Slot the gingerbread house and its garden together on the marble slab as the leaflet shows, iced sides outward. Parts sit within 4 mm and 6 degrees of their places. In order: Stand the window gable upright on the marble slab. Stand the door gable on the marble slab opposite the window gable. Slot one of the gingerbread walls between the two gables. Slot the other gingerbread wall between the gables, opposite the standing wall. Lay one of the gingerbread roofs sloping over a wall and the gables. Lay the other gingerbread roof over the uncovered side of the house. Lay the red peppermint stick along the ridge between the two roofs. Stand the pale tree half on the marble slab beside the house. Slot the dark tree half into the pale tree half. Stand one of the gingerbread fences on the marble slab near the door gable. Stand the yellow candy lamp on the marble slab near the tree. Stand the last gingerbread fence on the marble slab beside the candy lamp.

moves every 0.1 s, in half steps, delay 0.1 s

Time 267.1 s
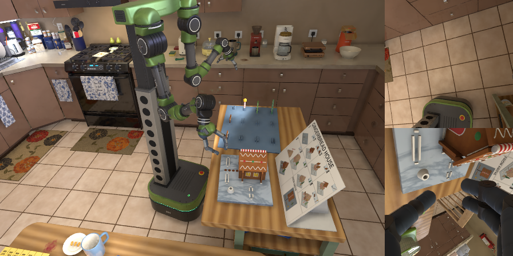C535 R521690472554574460583445512029t500476646i512522647m488523647e454680552 L560684729497583555586530459126t500583640i512417641m488418642e489681664

R416516501509588461500
R416514501509588461500
R416512501510588462500
R416508501511588464500
R418508502511588464500
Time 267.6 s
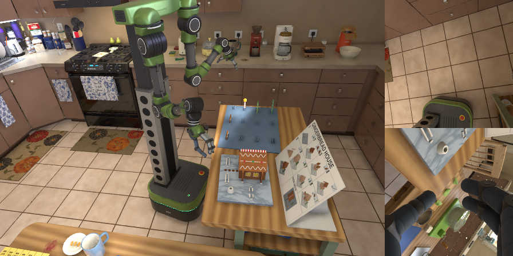C535 R506693472542564435559427465029t500476646i512522647m488523647e445681563 L560684729497583555586530459126t500583640i512417641m488418642e489681664

R418506502511590464500
R418506502513590465500
R418504502513590465500
R420504503511588467500
R420504503511590467500
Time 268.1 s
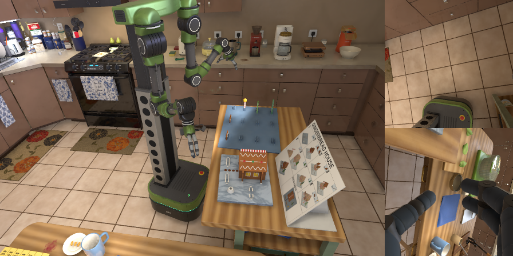C535 R490694472514563424511422438029t500476646i512522647m488523647e441681569 L560684729497583555586530459126t500583640i512417641m488418642e489681664

R422502504511590467500
R422502504511590467500
R422502504510590465500
R422502501510590465500
R422502501511590467500
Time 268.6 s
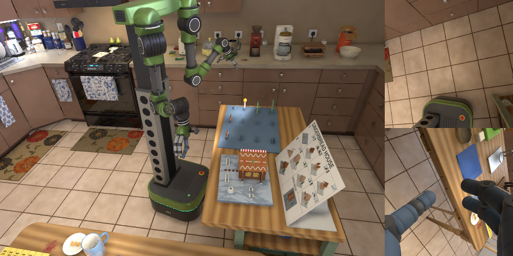C535 R474695472484569429458430442029t500476646i512522647m488523647e440681571 L560684729497583555586530459126t500583640i512417641m488418642e489681664

R422502501509590468500
R423502503509590468500
R423502506509590468500
R423502506509588468500
R425500504509586468500
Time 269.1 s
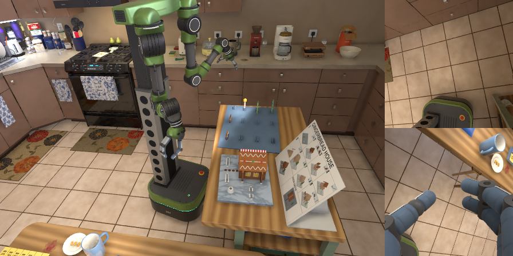C535 R459695473463579450419447476029t500476646i512522647m488523647e442681570 L560684729497583555586530459126t500583640i512417641m488418642e489681664

R429500503508582469500
R439500502506572476500
R452500502504558480500
R469500500504536489500
R483500502
